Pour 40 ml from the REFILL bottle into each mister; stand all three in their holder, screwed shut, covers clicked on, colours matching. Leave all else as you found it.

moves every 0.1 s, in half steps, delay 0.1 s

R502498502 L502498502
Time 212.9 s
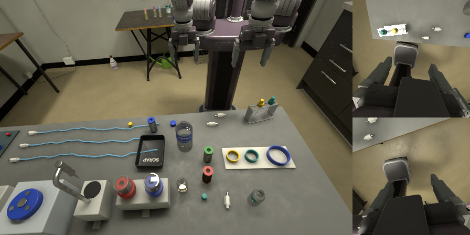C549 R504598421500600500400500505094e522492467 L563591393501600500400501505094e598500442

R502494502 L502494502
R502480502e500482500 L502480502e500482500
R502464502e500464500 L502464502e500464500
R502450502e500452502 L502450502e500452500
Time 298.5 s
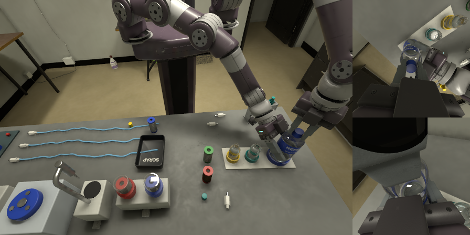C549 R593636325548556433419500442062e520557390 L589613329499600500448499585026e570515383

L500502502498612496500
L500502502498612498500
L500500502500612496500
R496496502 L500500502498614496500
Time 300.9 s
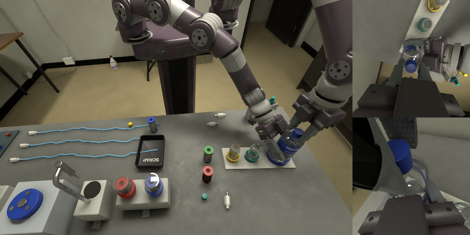C549 R592636325548556433419500442062e520557390 L589613329500600500456500590038e570515383

L498498502500394500500
L498498502502394500500
L496498502500394502500
L496496502500394502500
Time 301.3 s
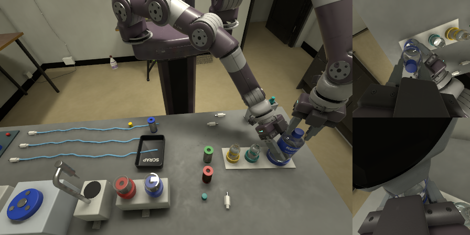C549 R592636325548556433419500442062e520557390 L589613329500600500410500543038e570515383

L498496502500394500500
L498498502500396500500
L498498502500394500500
L498498502500394502500
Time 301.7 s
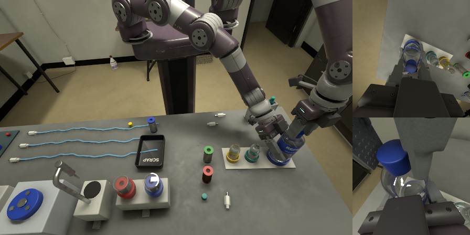C549 R592636325548556433419500442062e520557390 L589613329500600500408500460038e570515383

L498498502500394502500
L498498502500396500500
L496496502500396500500
L496496500500396500500
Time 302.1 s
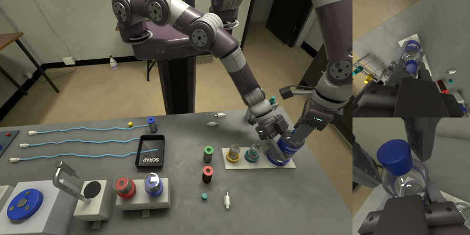C549 R592636325548556433419500442062e520557390 L589613329500600500453500412038e570515383

L498496502500416500500
L498498502500458500500
hold
hold
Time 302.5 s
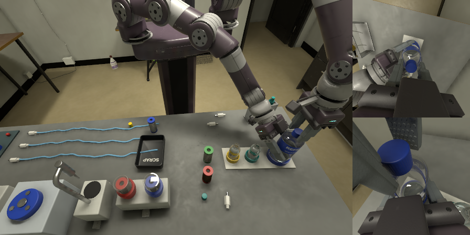C549 R592636325548556433419500442062e520557390 L589613329500600500507500400038e570515383

L498498502500500500462
hold
hold
R496496502500500498500
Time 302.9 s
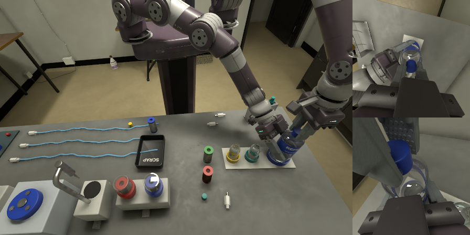C549 R592636325548556433419500442062e520557390 L589613329500600500508500400026e570515383

hold
hold
hold
L498498502498542500500
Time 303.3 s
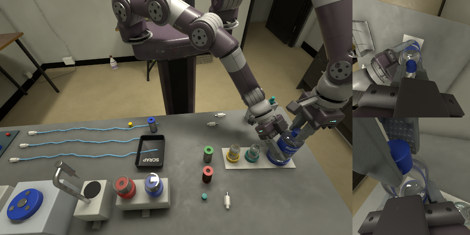C549 R592636325548556433419500441062e520556390 L589613329500600501507501400026e570515383

L498498502498584500500
L498498502500602498500
L498498502500604498500
L498498502500604498500
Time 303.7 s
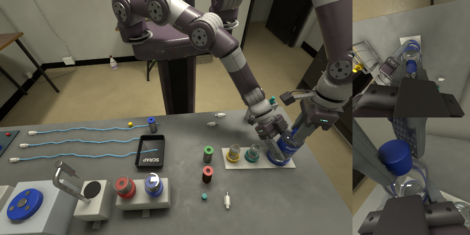C549 R592636325548556433419500442062e520556390 L589613329500600500453500412026e570515383

L498498502500604500500
L498498502500604498500
L498498502500604498500
L498498504502606498500
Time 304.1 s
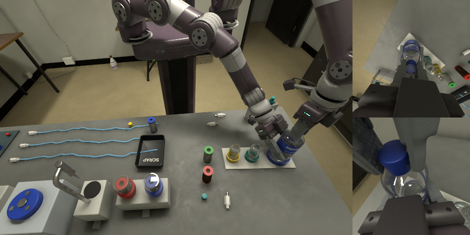C549 R592636325548556433419500442062e520556390 L589613329500600499409499459026e570515383

L498498504502604498500
L498498504502604498500
L500498504500604496500
L500498504500606496500
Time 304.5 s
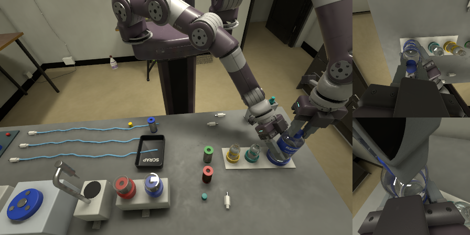C549 R592636325548556433419500442062e520556390 L588613329499600500409499541026e570515383

L500498504500606496500
L500498502502604496500
L500498502500604496500
L500498502500606496500
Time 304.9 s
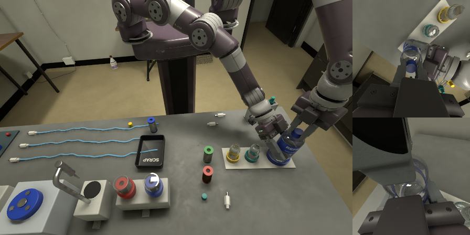C549 R592636325548556433419500442062e520557390 L589613329499600500461499592026e570516383

L500498502500604496500
L500498502500592496500
L500498502500580496500
L500498502500576496500
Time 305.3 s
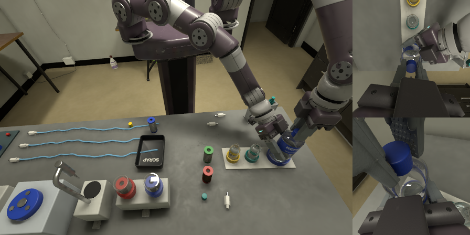C549 R592636325548556433419500442062e520556391 L588614329499600500529500596026e570516383

L500498502500576496500
L500498502500576498500
L498498504500574498500
L498498504500550498500
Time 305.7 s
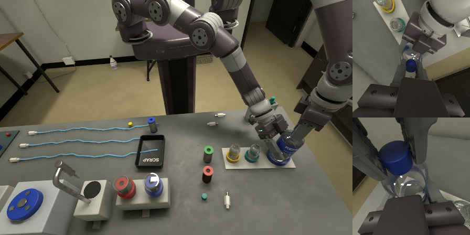C549 R592636325547556432418500443063e521556391 L589614329500600500568500573027e570516383

hold
hold
hold
R500498500500496500520 L498498504502502500516
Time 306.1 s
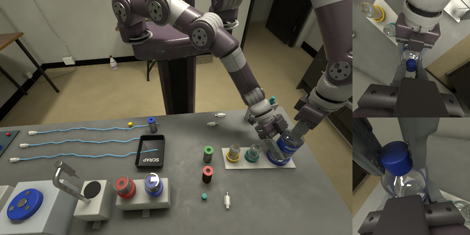C549 R592636325548556432418500443062e521556391 L589614329500600500582500558026e570516383

hold
hold
hold
L496494502
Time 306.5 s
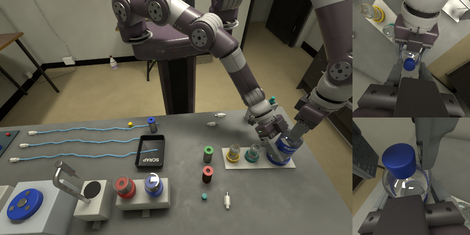C549 R592636325548556433419500441082e520557390 L589614329500600500582500557042e570516383

L496492502
L498484502
R496496504 L498474504500496500500
R491488511 L499472512500480500500
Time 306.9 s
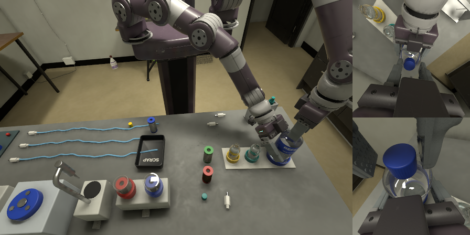C549 R592636325549556433419500441082e520557390 L589612329500600501582500557042e570515383

R481478523 L499478522500458500500
R472468538 L502486534500434500500
R465458548 L502492544500414500500
R457458552500504500500 L505496552500400500500
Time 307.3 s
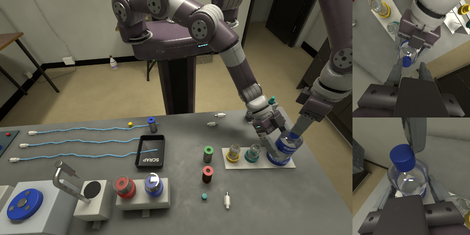C549 R589631330549556433419500441082e520545393 L589608334500600500557500582042e570508387

R455468553500506500500 L505498554500396500500
R443480551500512500474 L505498554502394500500
R425490550498520500500 L503498554502394500500
R412502535498526500500 L505498554502396500500
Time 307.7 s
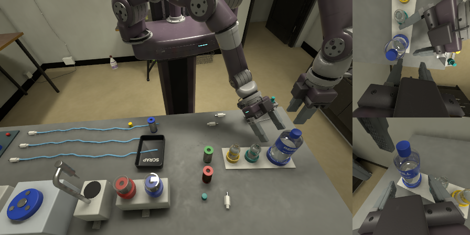C549 R580626340546556431417500444071e519536397 L591608343500600500495500600042e570504392

R406514509498528500500 L505498554500396500500
R421520486498526498500 L503498552500396500500
R447522477498518500500 L503498550500396500500
R471518482498512500500 L505498552502394502500
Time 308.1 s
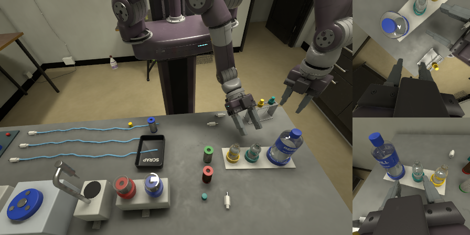C549 R562629342533555423408501461056e518535399 L592608356500600500422501562042e571498398

R487506491 L505498554502394502500
L505498554500394500500
L503500552500396500500
L503506550500396500500
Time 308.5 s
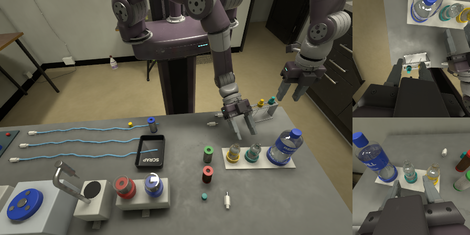C549 R560631340530554422406500465056e518536398 L593608366500600500400500491042e573494404

L504516544502396500500
L502526540502396502500
L502534536500396500500
L502536534500398500500
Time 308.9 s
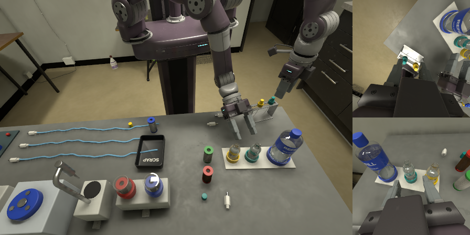C549 R560630340530554422406500465056e518536398 L594612374500600501427500432042e574495405

L502534532500402500500
L502528528500416500500
L501520520500440498500
L499510512500466498500
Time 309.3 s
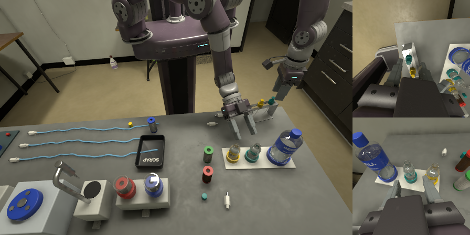C549 R560631340530554422406500465056e518536398 L595620381500600501492501400042e578499405

L496502506500486500500
L498498502
hold
hold
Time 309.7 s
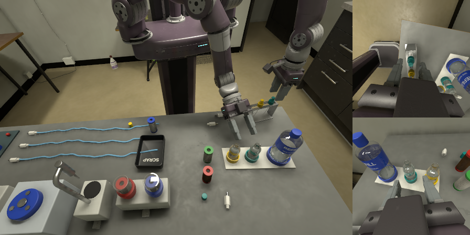C549 R560631340530554422406500465056e518536398 L595621382500600501502501400042e578499405

R504502492500500500497 L494508500498500500494
R509506481500500500494 L490520501498500500490
R516514467 L490536501
R522522457 L494544502
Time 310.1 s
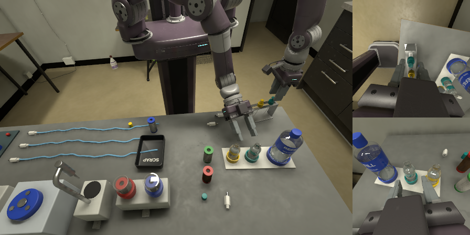C549 R561631338530554421406500465050e518538397 L594623382500600500502500400032e579501404

R520526455 L496536502
R514524461 L498522500
R507516476 L498508500
R503510486 L496500502
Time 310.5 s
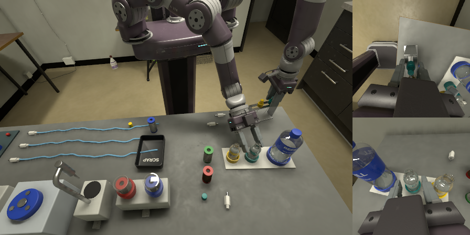C549 R566637328529554421406500465050e518547392 L594631381500600500502500400032e581507401

hold
L498498502
hold
R498498502500500500460 L498498500500500498468
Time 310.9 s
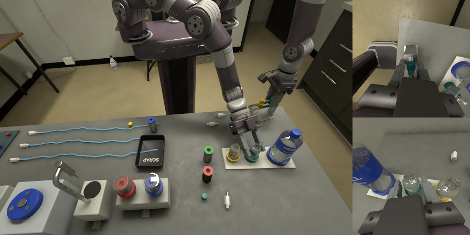C549 R566638327530554421406500465050e517548392 L594631382500600500502500400032e580507401

R498498502500500500460
R498498502500500500466
L498498502
hold
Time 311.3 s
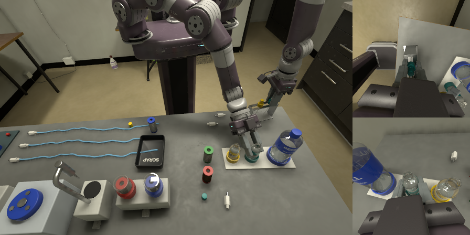C549 R566638327530554421406500465034e518548392 L594631381500600500502500400021e580507401

hold
L498488502
L498476502
L498452502
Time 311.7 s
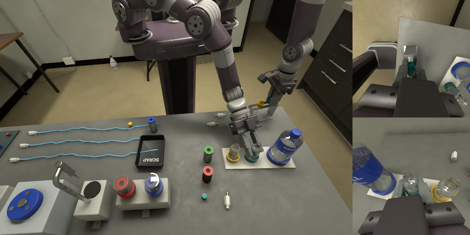C549 R566638327530554421406500465034e518548392 L594630382501600500502500400021e580505402

L496430500
L494406494500492502500
L489394489500482502500
L481388473500464502500
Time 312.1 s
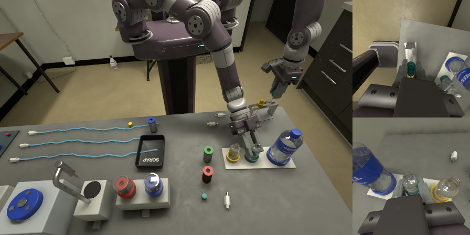C549 R566638327530554421406500465034e518548392 L593614381500600499506499400021e574492409

L468398456500448502500
L454422430500436504500
L443448413500430504500
L434474397500428504500
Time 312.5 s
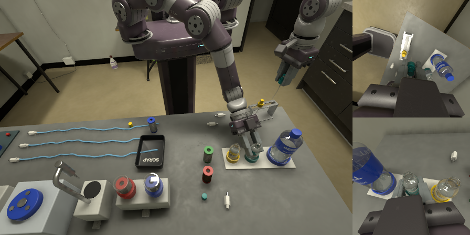C549 R566638327530554421406500465034e518548392 L588597372500600500537499407021e567486412

R498498500 L430490390500426502500
L430502390498426502500
L430514392498428502500
L439534407498430502500
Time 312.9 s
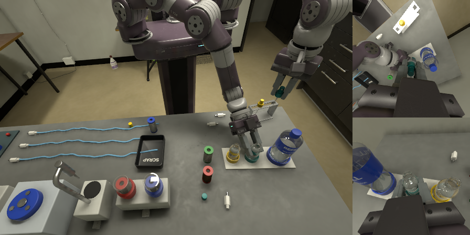C549 R566638327530555422406500465034e518548392 L575594350500600501578501438021e561490400

L450552425498436500500
L463552448498450500500
L476540469498466500500
L487522487498482500500
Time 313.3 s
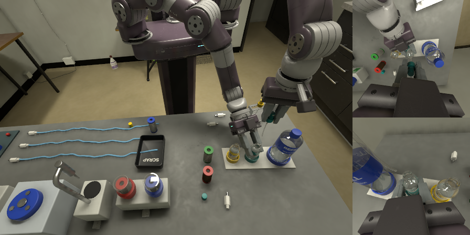C549 R566638327530555422406500465034e518548392 L565604333500600501598500480021e556504387

L494508496
hold
hold
L498502500
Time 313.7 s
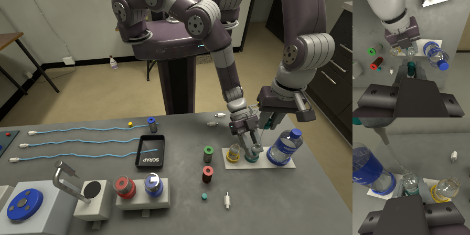C549 R566638327530554421406500465034e518548392 L564606332500600500599500485021e556505386

L498506500
L498514498
L498520498
L498530496
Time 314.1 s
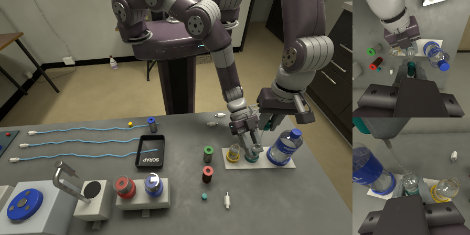C549 R566638327530554422406500465034e518548392 L564608332500600500599500485021e556506385

L498538492
L499542490
L500544492
L500544494
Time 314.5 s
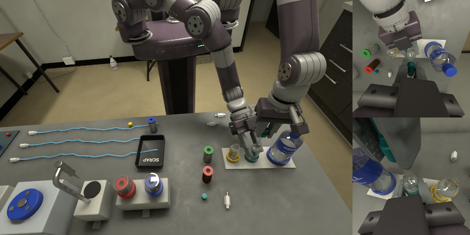C549 R566638327530555422406500465034e518548392 L564616330500600500599500485021e556512382

L498542498
L498532500
L498522500
L498510502
